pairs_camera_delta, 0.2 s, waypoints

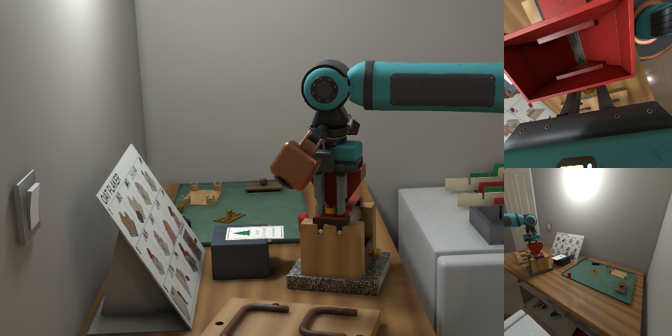R 144 71 1533, 5 97 25, 93 5 -36, 27. Base. Camera 616, -5 -97 -25

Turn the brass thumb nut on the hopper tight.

position x=+0 y=+0 z=+0 rotation rx=-1.7 ry=-36.2 rz=-9.6 | base forward=+0 left=+0 turn_left=+0.0
